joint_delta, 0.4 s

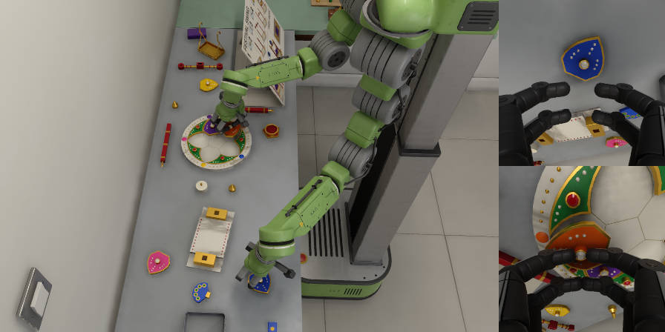R joints -24 -9 24 77 132 107 130, 445 -100 45, 14 -19 -97, 77 64 -1, 10, tips 18 -14 130, 18 12 131, -18 6 128, -18 -7 128. L joints 52 -16 27 84 52 -114 -134, 338 426 61, 21 -13 -97, 51 86 0, 26, tips 18 21 130, 18 -21 131, -18 -20 131, -18 20 130. Torso joints 828. Base. Camera 331 933 1269, 2 -58 -82, -100 -4 0

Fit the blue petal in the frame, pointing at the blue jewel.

R499500497501502493508490t500504499i500495498m500500501r500500501 L505510484488481528481499t500500500i500500500m500500500r500500500 B500500500
